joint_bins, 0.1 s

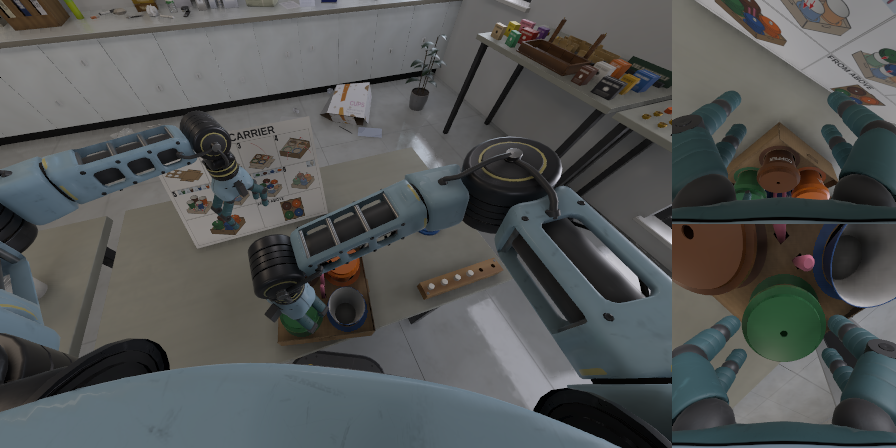R joints 89 -7 -106 108 -96 75 53, 241 103 119, 0 0 -100, -46 -89 0, 80, tips 19 -48 131, 19 48 131, -19 48 131, -19 -48 131. L joints 80 62 -88 105 -96 84 10, 464 279 152, 0 0 -100, 83 -55 0, 79, tips 19 48 131, 19 -47 131, -19 -48 131, -19 48 131. Torso joints 738. Base. Head 6 56. Camera 124 9 631, 55 5 -83, 10 -100 0

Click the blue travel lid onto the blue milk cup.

131 138 131 133 131 130 126 193 128 125 128 128 131 128 128 130 128 128 125 128 128 128 128 128 128 128 128 180 128 128 128 128 128 128 128 128 128 128 128 128 128 128 128 128 128 128
